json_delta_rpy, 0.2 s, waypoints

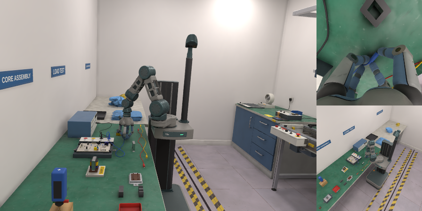R 66 -317 21, 6 -1 -100, 18 98 0, 6, tips 0 -12 157, 44 0 157, 0 14 157, -31 0 157. Base. Camera 1808 -324 607, -97 14 -18, 13 99 6

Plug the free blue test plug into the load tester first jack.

{"arm": {"position": {"x": 1.5, "y": 0.4, "z": -1.6}, "rotation": {"roll": 0.1, "pitch": -0.5, "yaw": 0.1}, "grip": 0.00, "thumb": {"thumb_x": 0.0, "thumb_y": 2.5, "thumb_z": -0.7}, "index": {"index_x": -1.4, "index_y": 0.0, "index_z": 0.5}, "middle": {"middle_x": 0.0, "middle_y": -3.4, "middle_z": -0.5}, "ring": {"ring_x": 0.0, "ring_y": 0.0, "ring_z": 0.2}}}
